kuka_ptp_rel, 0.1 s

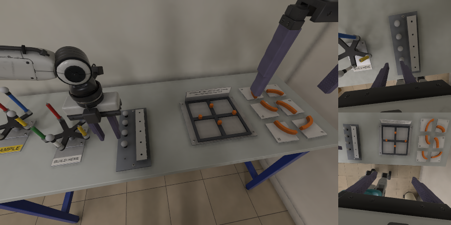R joints -24 131 51 111 131 -93 48, 360 -254 334, 0 0 -100, 0 -100 0, 128. L joints 109 39 -119 109 99 -71 70, 431 176 91, 0 1 -100, 10 -100 -1, 42. Torso joints 389. Base. Camera 148 -5 515, 66 -4 -75, -6 -100 0

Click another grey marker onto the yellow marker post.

R: PTP_REL {A1 -0.06, A2 -0.08, A3 -0.07, A4 0.18, A5 -0.11, A6 0.15, A7 0.05}
L: PTP_REL {A1 -1.69, A2 -1.89, A3 0.34, A4 -0.97, A5 -0.98, A6 0.69, A7 1.36}
SET_torso({t1 1.2})
